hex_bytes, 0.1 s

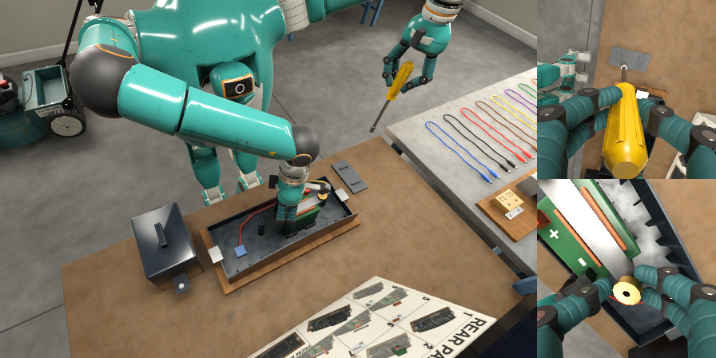R 75 589 301, 0 100 -3, -7 -3 -100, 20, tips 0 -20 145, 12 15 145, -12 20 146. L 331 378 534, 0 100 0, 61 0 -79, 13, tips 0 16 145, 12 -12 145, -12 -16 146. Base. Camera 742, 5 83 55, 100 -6 0

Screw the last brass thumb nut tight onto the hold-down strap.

7FA7FF7FF800814519C7B800800800800800800800800800800800800800800800FFF800800800800800800800800800800800800
